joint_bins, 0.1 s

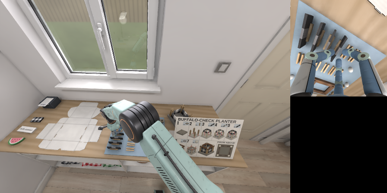R joints -47 57 70 -7 48 51, 408 462 65, 0 0 -100, 100 1 0, 24, tips 0 -21 146, 17 10 147, -17 10 146. Torso joints 284. Base. Camera 54 215 790, 73 5 -69, 6 -100 0

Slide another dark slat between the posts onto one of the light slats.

128 131 127 128 126 128 43 128 128 128 128 128 128 128 128 128 128 128 128 128
